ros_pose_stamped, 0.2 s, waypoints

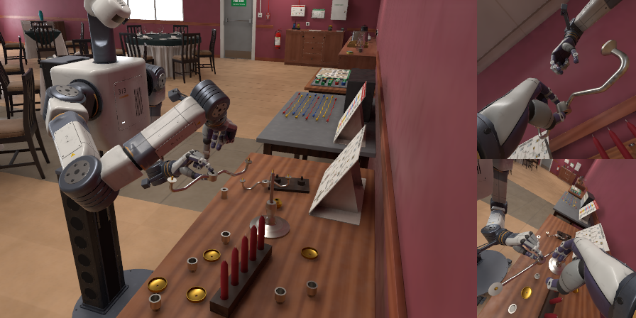R 471 -128 381, -20 10 -97, 4 99 9, 44, tips 15 17 124, 24 77 125, 6 77 125, -10 40 66, -21 39 60. L 428 -51 268, 97 -11 -24, -24 2 -97, 7, tips 16 -31 125, 17 -61 125, 7 -45 63, -10 -43 56, -22 -42 51. Base. Camera 842 -1004 769, -29 87 -40, 95 32 2
right_pose: {position: {x: 0.4714, y: -0.1278, z: 0.3815}, orientation: {x: -0.015, y: -0.993, z: -0.049, w: 0.103}}
right_gripper: {position: 0.0444}
right_thumb: {thumb_x: 0.0150, thumb_y: 0.0174, thumb_z: 0.1242}
right_index: {index_x: 0.0235, index_y: 0.0769, index_z: 0.1253}
right_middle: {middle_x: 0.0060, middle_y: 0.0766, middle_z: 0.1250}
right_ring: {ring_x: -0.0095, ring_y: 0.0405, ring_z: 0.0664}
right_little: {little_x: -0.0214, little_y: 0.0392, little_z: 0.0598}
left_pose: {position: {x: 0.4278, y: -0.0510, z: 0.2679}, orientation: {x: -0.525, y: 0.585, z: -0.463, w: 0.410}}
left_gripper: {position: 0.0074}
left_thumb: {thumb_x: 0.0163, thumb_y: -0.0305, thumb_z: 0.1248}
left_index: {index_x: 0.0168, index_y: -0.0610, index_z: 0.1254}
left_middle: {middle_x: 0.0065, middle_y: -0.0448, middle_z: 0.0627}
left_ring: {ring_x: -0.0100, ring_y: -0.0434, ring_z: 0.0557}
left_little: {little_x: -0.0222, little_y: -0.0422, little_z: 0.0510}
base: {forward: 0.0000, left: 0.0000, turn_left: 0.000}

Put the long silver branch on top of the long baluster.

right_pose: {position: {x: 0.4710, y: -0.1067, z: 0.3755}, orientation: {x: 0.068, y: -0.990, z: -0.049, w: 0.111}}
right_gripper: {position: 0.0446}
right_thumb: {thumb_x: 0.0151, thumb_y: 0.0172, thumb_z: 0.1242}
right_index: {index_x: 0.0235, index_y: 0.0770, index_z: 0.1253}
right_middle: {middle_x: 0.0068, middle_y: 0.0768, middle_z: 0.1250}
right_ring: {ring_x: -0.0095, ring_y: 0.0405, ring_z: 0.0665}
right_little: {little_x: -0.0213, little_y: 0.0392, little_z: 0.0600}
left_pose: {position: {x: 0.4274, y: -0.0508, z: 0.2689}, orientation: {x: -0.524, y: 0.585, z: -0.464, w: 0.410}}
left_gripper: {position: 0.0000}
left_thumb: {thumb_x: 0.0201, thumb_y: -0.0611, thumb_z: 0.1126}
left_index: {index_x: 0.0203, index_y: -0.0336, index_z: 0.1135}
left_middle: {middle_x: 0.0066, middle_y: -0.0448, middle_z: 0.0626}
left_ring: {ring_x: -0.0102, ring_y: -0.0436, ring_z: 0.0554}
left_little: {little_x: -0.0218, little_y: -0.0423, little_z: 0.0512}
base: {forward: 0.0000, left: -0.0001, turn_left: 0.000}
